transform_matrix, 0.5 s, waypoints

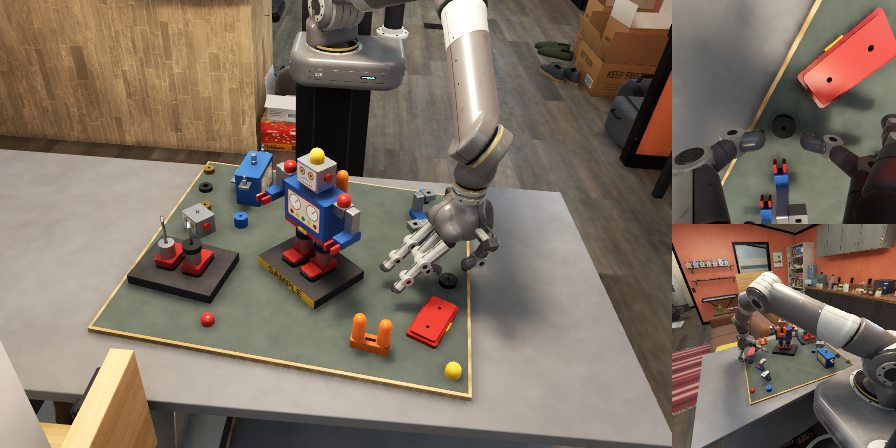R 692 264 46, 0 0 -100, 32 -95 0, 41, tips 0 -35 158, 30 123 158, 0 30 158, -30 122 160. Base. Camera 1499 43 752, -80 -1 -60, -4 100 5
matrix: 0.946 0.325 -0.004 0.692 0.325 -0.946 0.000 0.264 -0.003 -0.001 -1.000 0.046; gripper: 0.041; thumb: 0.000 -0.035 0.158; index: 0.030 0.123 0.158; middle: 0.000 0.030 0.158; ring: -0.030 0.122 0.160
base: 0.000 0.000 0.000

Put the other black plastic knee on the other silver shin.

matrix: 0.946 0.324 0.001 0.692 0.324 -0.946 0.003 0.264 0.002 -0.002 -1.000 0.016; gripper: 0.044; thumb: 0.000 -0.034 0.158; index: 0.030 0.124 0.156; middle: 0.000 0.032 0.160; ring: -0.030 0.125 0.157
